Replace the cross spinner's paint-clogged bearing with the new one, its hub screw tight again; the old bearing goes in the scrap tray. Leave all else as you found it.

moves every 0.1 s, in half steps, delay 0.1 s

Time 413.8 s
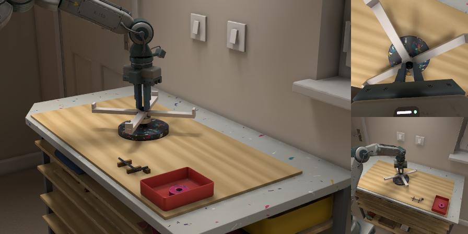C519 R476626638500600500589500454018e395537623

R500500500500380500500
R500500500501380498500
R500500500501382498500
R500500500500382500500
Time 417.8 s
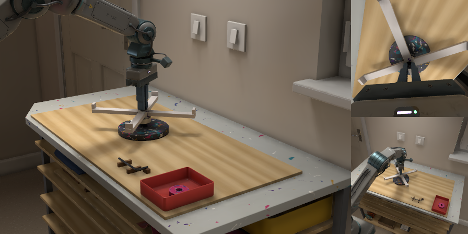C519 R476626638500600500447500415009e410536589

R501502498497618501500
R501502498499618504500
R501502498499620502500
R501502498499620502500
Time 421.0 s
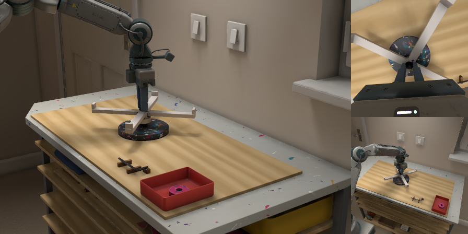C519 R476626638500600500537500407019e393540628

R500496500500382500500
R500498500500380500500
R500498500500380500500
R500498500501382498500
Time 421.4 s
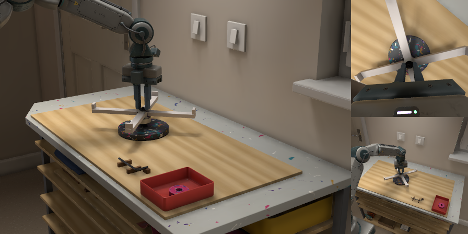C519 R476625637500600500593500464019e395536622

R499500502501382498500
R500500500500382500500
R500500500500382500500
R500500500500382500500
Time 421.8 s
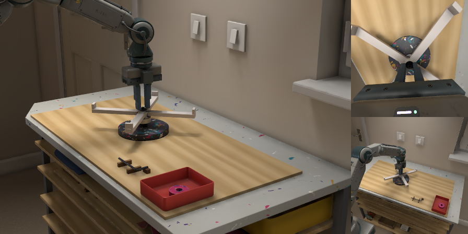C519 R476625638500600500582500558019e398534616

R500500500500380500500
R500500500500380500500
R500500500501382498500
R500498500501382498500
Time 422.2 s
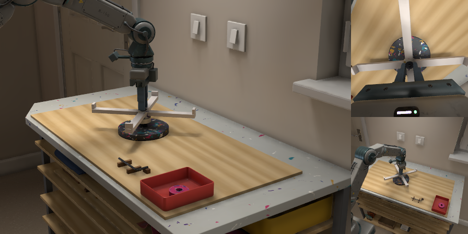C519 R476625638500600500508500600019e400533610

R500500500500382500500
R500500500500382500500
R500500500501382498500
R500500500501382498500
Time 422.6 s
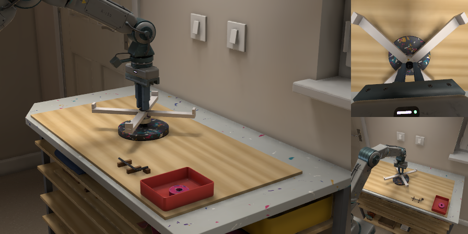C519 R476625638500600500437500577019e403533604

R500500500500382500500
R500500500500380500500
R500500500501380498500
R500500500501382498500
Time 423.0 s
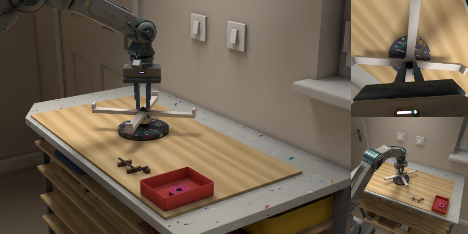C519 R476625638500600500401500490019e406533597

R500500500501382498500
R500502500501382498500
R499502497501382498500
R500504500501382498500
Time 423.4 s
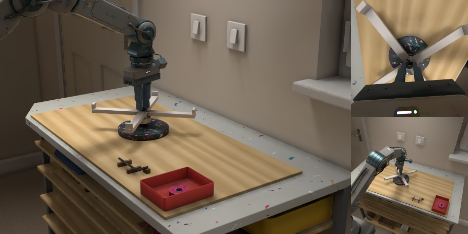C519 R476626638500600500435500424019e409535591

R500504500501382498500
R500504500500380500500
R500502500500382500500
R500502500501412498500
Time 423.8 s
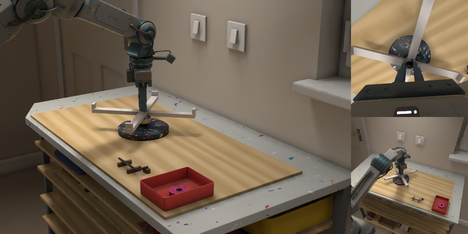C519 R476626638500600499527499404019e413538586

R500502500503458499500
hold
hold
R500502500500502500488
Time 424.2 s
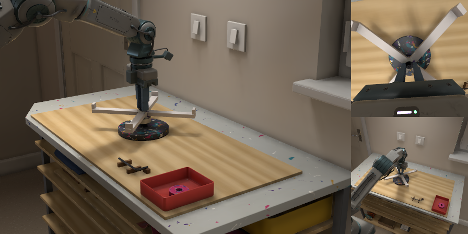C519 R476626638500600500554500416019e414539583

hold
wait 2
R500502500500500500497
R500502500499530502504
R500504500499578502500
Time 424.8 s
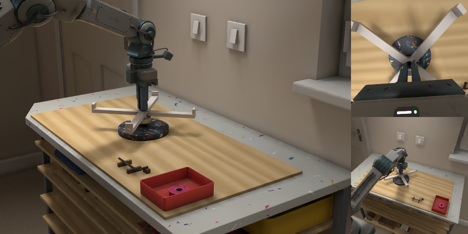C519 R476626638500600500554500416009e414539583

R500504500499610502500
R503504499497620501500
R503504499497622501500
R501504498499622502500
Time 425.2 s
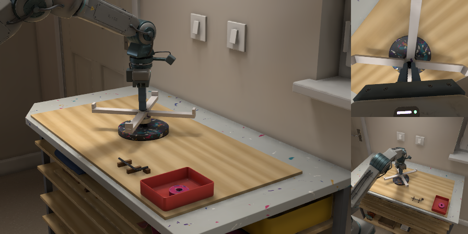C519 R476626638500600500489500401009e412537587

R501504498499622502500
R501504498499620502500
R501504498497620501500
R501504498499622502500
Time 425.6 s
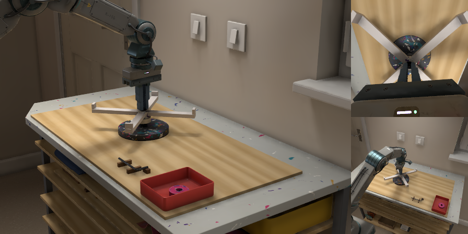C519 R476626638500600500417500445009e408534593

R501504498499622502500
R501504498499622502500
R501504498499622502500
R501504498499622502500
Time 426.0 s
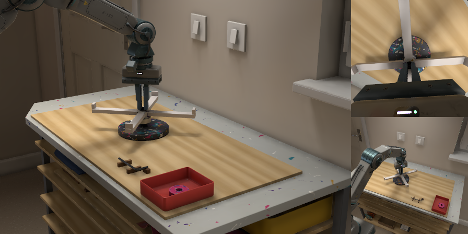C519 R476626638500600500404500528009e405533600

R501504498499622502500
R501504498499622502500
R499504497499622502500
R499504497499620502500
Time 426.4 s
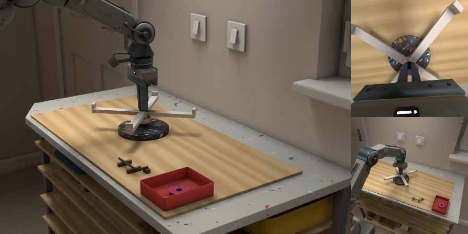C519 R476626638500600500460500592009e402533606

R499504497499620502500
R500502500499622502500
R500502500499622502500
R500502500500622500500
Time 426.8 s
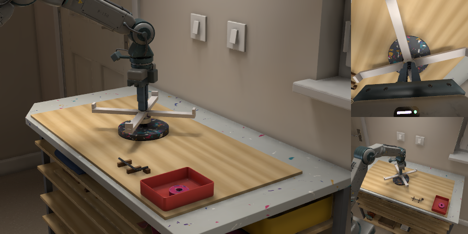C519 R476626638500600500545500589009e399534612

R500502500500622500500
R500502500500622500500
R500502500500620500500
R500502500500620500500
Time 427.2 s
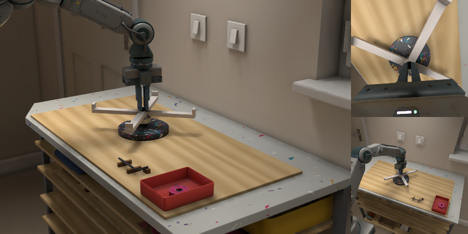C519 R476626638500600500597500523009e397535619

R500502500500620500500
R501502498500622500500
R501502498500622500500
R501502498500620500500
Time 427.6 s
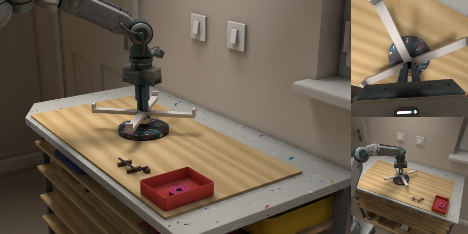C519 R475626638500600500580500440009e394538625

R501502498500590500500
R501502498500544500500
hold
hold
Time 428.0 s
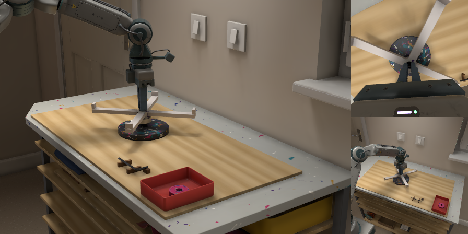C519 R475626638500600500531500405009e393540629

R501502498500502500510
hold
hold
R500502500
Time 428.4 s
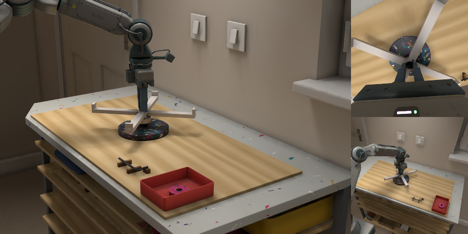C519 R475626638500600500530500404019e393540629

R500502500500490500500
R500498500500446500500
R500496500500404500500
R502496501500386500500
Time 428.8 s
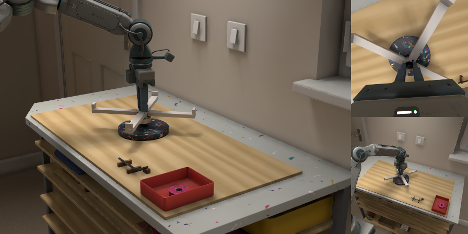C519 R475626638500600500544500410019e393539628

R502496501501382498500
R500498500501380498500
R500498500500382500500
R500500500500382500500
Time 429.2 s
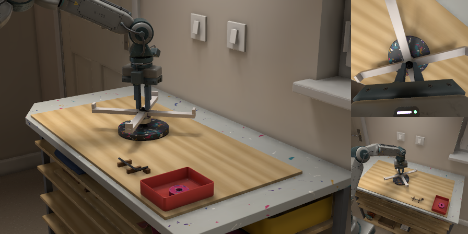C519 R476625638500600500597500475019e395536622

R500500500500382500500
R500500500501382498500
R500500500501380498500
R500500500500380500500
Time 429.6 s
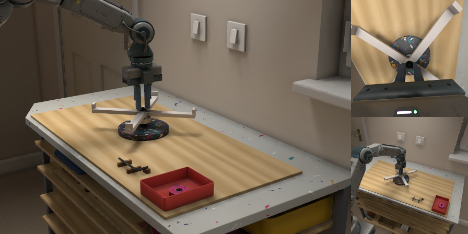C519 R476625638500600500587500549019e398534615

R500500500500382500500
R500500500500382500500
R500500500501382498500
R500498500501382498500
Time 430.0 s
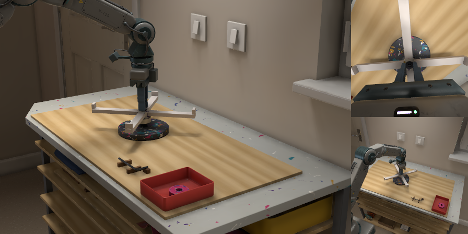C519 R476626638500600500508500600019e401533609

R500498500501382498500
R500500500500382500500
R500502500500382500500
R500502500501382498500
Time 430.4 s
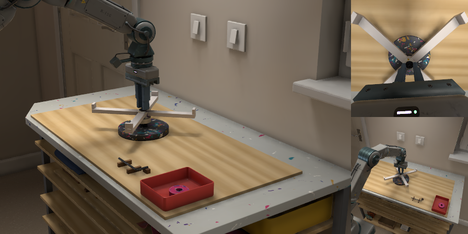C519 R476625638500600500429500570019e404533603

R500500500501380498500
R498498499501380498500
R500500500501382498500
R500500500501382498500
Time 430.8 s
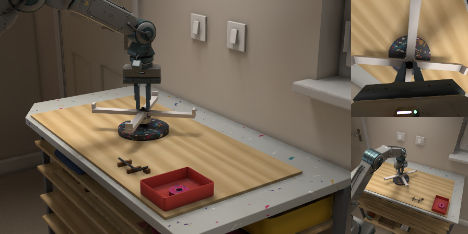C519 R476626638500600500401500490019e407533597

R500500500501382498500
R500502500501382498500
R498504499501382498500
R500504500501382498500
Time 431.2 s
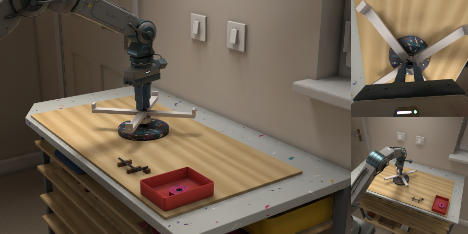C519 R476626638500600500443500418019e410535591

R501504498501382498500
R501502498501380498500
R500502500501392498500
R500502500500434500500
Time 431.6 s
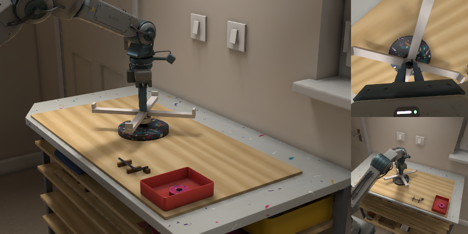C519 R476626638500600500527500404019e413538585

hold
hold
R500502500500500500489
hold
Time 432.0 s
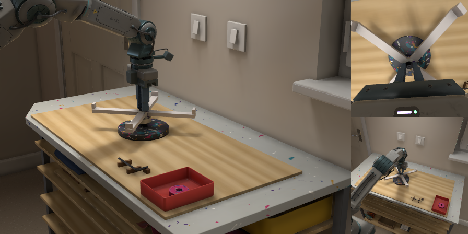C519 R476626638500600500554500416019e414539583

hold
R500502500500502500497
hold
R500502500500532500500
R500502500500578500500
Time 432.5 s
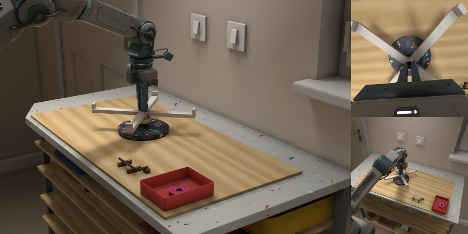C519 R476626638500600500554500416009e414539583

R500502500499608502500
R500502500499618502500
R501502498499620502500
R501502498499620502500
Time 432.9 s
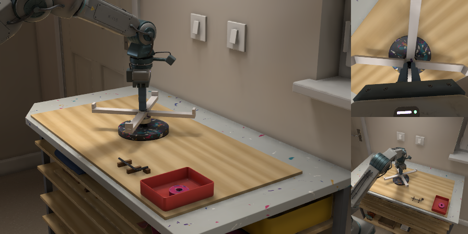C519 R476626638500600500488500401009e412537588

R501502498499618502500
R501502498497618501500
R501502498497620501500
R501502498499620502500
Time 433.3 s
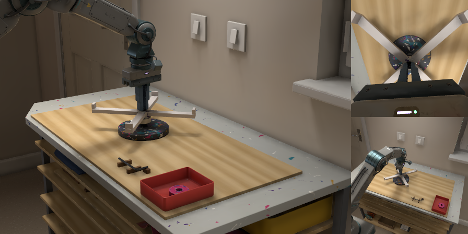C519 R476626638500600500416500445009e408534594

R501502498499618502500
R501502498499618502500
R499502497499618502500
R499502497499620502500
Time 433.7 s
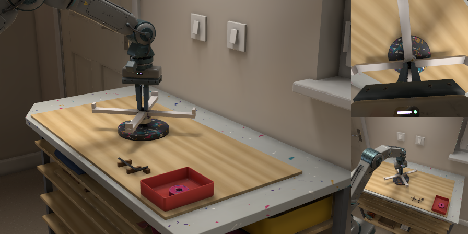C519 R476626638500600500404500529009e405533600

R499502497499620504500
R499502497499618504500
R499502497499618502500
R499502497499618502500
